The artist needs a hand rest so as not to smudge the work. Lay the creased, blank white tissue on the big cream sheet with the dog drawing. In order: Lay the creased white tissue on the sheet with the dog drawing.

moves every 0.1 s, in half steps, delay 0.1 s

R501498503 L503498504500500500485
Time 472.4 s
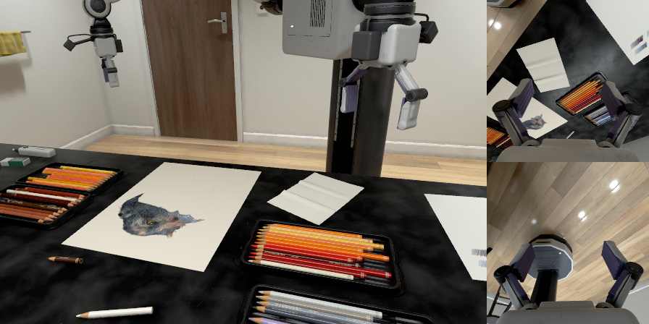C524 R400541504500600500452500588096e458443535 L550535371500600500548500412096e625459381

L495500502500510500500
L481506502500526500470
R501500503 L464514500500544500500
L448522501500560500485
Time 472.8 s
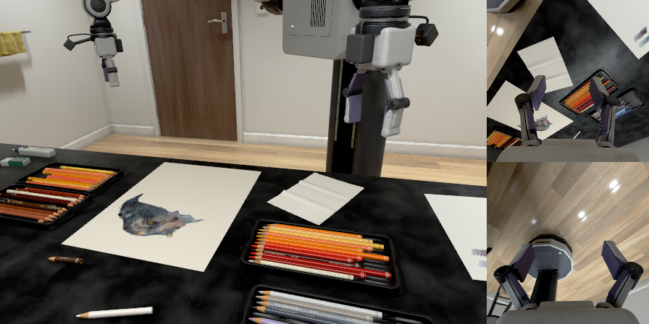C524 R400541504500600500452500588096e458443535 L547537371500600500538500407066e621453382

L438530498499568502500
L434536498499572502481
L437540497501572503500
L438544498501572503481
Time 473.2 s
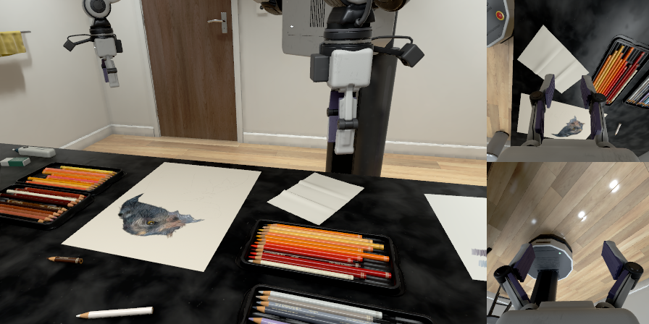C524 R399541504500600500452500588096e458443535 L535543370501600500493500400036e595437384

L447548498500572504500
L455548500498572504500
L467544499499566502500
L478534500499554502500
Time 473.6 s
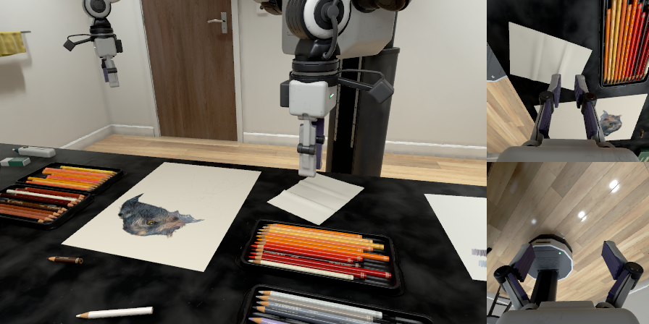C524 R399541504500600500452500588096e458443535 L525553369501600500447500415021e573436387

L488520501501536503500
L496508503501518503500
hold
hold
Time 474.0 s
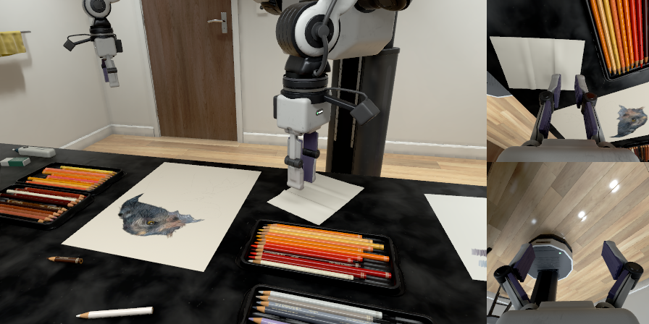C524 R400541504500600500452500588096e458443535 L522557369500600500430501428021e566439387

hold
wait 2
L504494504
hold
hold
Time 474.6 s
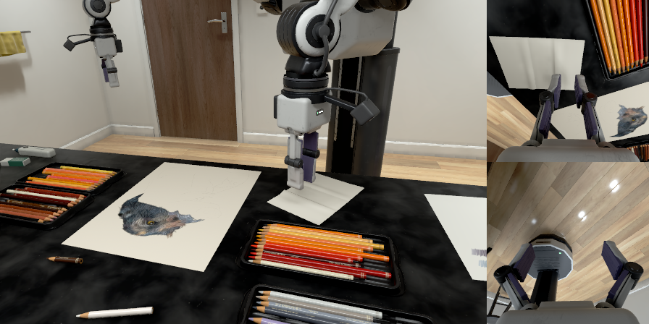C524 R399541504500600500452500588096e458443535 L523557369500600500431500428021e566439387

L501498503
hold
hold
L501510503
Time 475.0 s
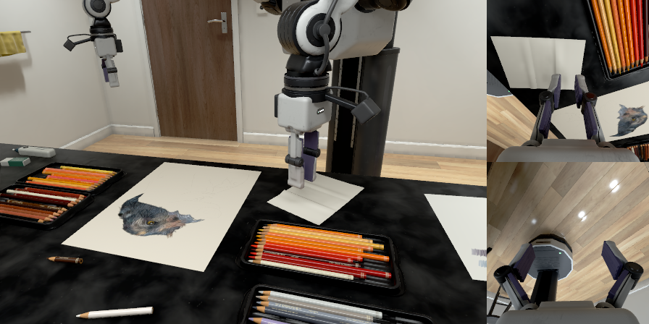C524 R400541504500600500452500588096e458443535 L523557369500600500431500428021e566439387

L497532501
L497546501
L497546501
L499536502
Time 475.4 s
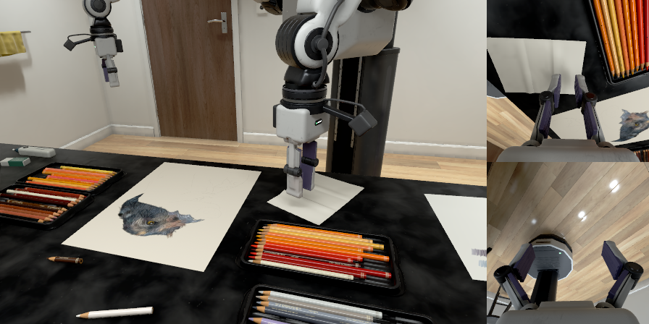C524 R399541504500600500452500588096e458443535 L522564369500600501431501428021e561444387

L501526503
L503516504
hold
L504504502
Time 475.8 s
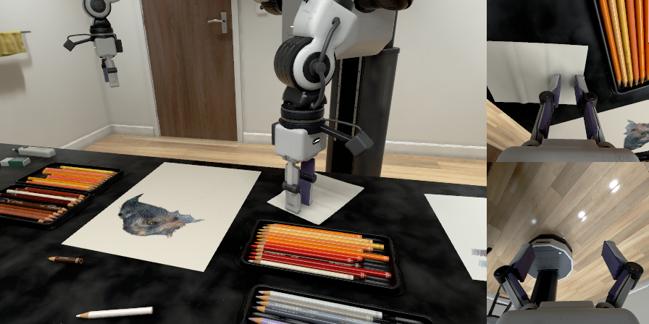C524 R400541504500600500452500588096e458443535 L522568369500600500431500428021e559446386

hold
hold
hold
L502504501500500500490
L502502501500500500490
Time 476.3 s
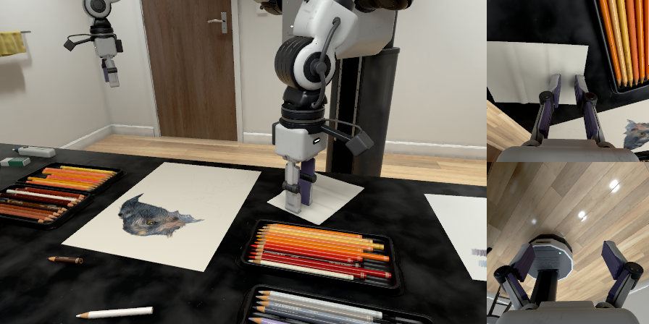C524 R400541504500600500452500588096e458443535 L522568369500600500431500428021e559446386

L500502500500500500490
L500502500500500500494
L500502500500500500495
hold
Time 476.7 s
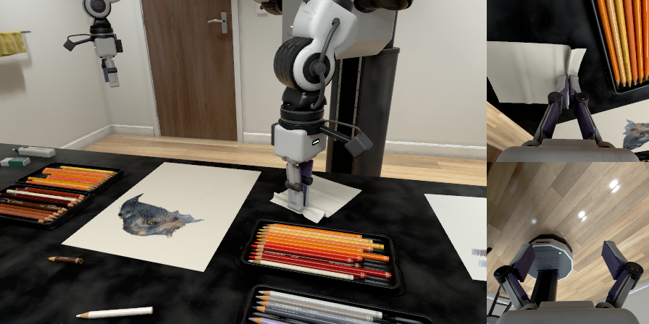C524 R400541504500600500452500588096e458443535 L521568368500600500430500428002e559446386

L500502500
hold
L500502500
L500500500
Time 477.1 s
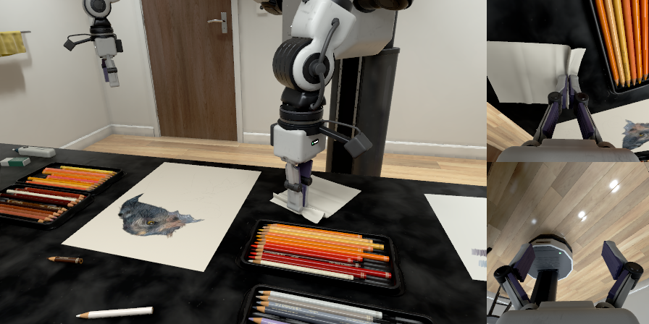C524 R400541504500600500452500588096e458443535 L521568368500600500430500428002e558447387

L500490500
L502476501498502499500
L501452503500514500500
L499432506500528500500
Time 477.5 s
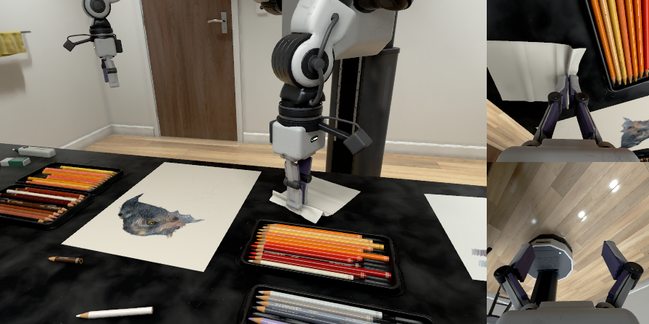C524 R399541503500600500452500588096e458443535 L521566368500600500430500429002e559445387

L495414509500544500500
L491404513500556500500
L484398519500562500500
L476402526501562498500
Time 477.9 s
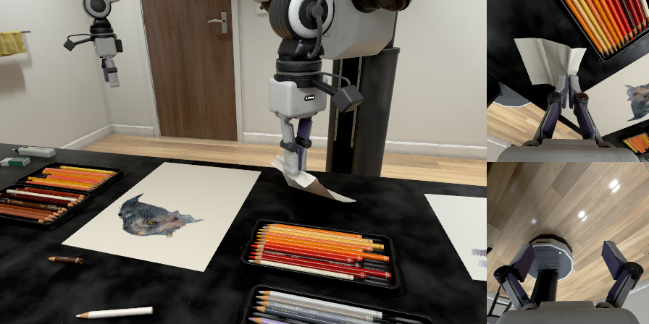C524 R400541504500600500452500588096e458443535 L519549369499600500411499454002e566436389

L461414537501562498500
L448430545500562500500
L442454553500564500500
L443476552500562500500
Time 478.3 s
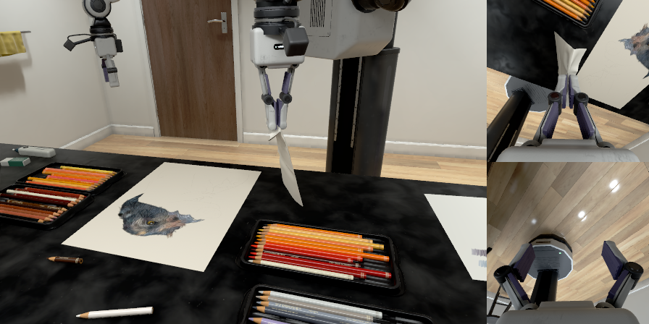C524 R400541504500600500452500588096e458443535 L511534376500600499400500494002e563424398

L452496543502552501500
L464504531502542501500
L481506520502526501500
hold
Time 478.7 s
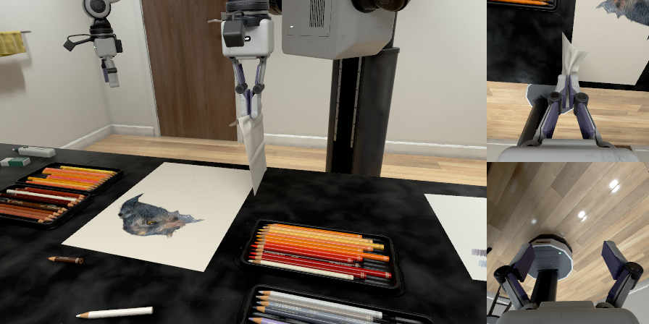C524 R399541504500600500452500588096e458443535 L502533384501600499404501528002e552421408

hold
hold
hold
hold
